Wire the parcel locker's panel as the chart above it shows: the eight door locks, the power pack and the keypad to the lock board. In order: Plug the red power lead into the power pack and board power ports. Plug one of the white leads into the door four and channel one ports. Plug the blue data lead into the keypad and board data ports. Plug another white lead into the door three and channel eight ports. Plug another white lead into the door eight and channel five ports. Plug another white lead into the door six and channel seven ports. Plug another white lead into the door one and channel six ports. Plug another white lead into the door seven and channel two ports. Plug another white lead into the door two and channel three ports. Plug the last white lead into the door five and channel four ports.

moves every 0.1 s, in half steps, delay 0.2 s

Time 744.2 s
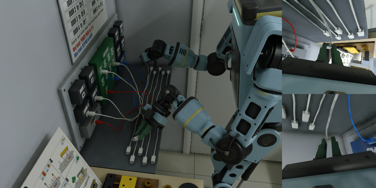C536 R496688588465571561413500450015e589671544 L489690440435566462550500414015e571672402

R496458502500472500500 L510458571500538503500e483496503
R496458502500470500500 L512456573500538503500e484494506
R498454503500470500500 L511456574500538503500e480492508
R498456503500470500500 L511456574499538502500e475492511
R498460503500470500500 L509452573499534502500e470492521
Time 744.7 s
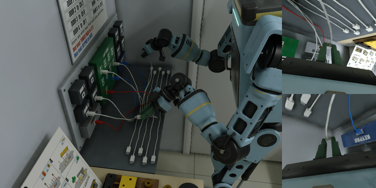C536 R495676588449571549431500428015e592671553 L492678459424563487517500401015e568671402

R496458502500470500500 L503444571500530500500e462490532
R492462501500470500500 L489444563501524496500
R486468499500472500500 L469450554500518490500
R477476498500472500500 L439466540499510487500
R468484497498470499500 L416486531498504489500
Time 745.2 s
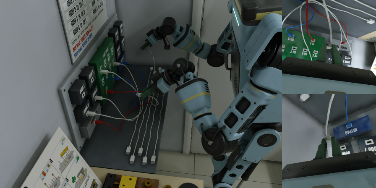C536 R494665589437571533454500411015e593668563 L493664478423563511486500401015e558668409

R461490496498472499500 L407498529499502492500
R456490500500478500500 L409500531500500493500
R453496503500486500500 L419502533e457462536
R455500504500492500500 L432502533501500498500e463464530
R466502503500496500500 L452502522
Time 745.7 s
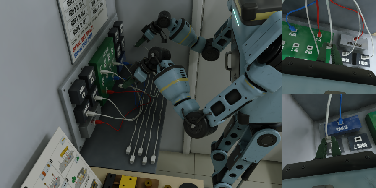C536 R485660588432571516478500403015e587663571 L472660488431571513482500402015e544658422

R479500502 L472500512
R489498502 L488500503
R497500500
L498500499
hold
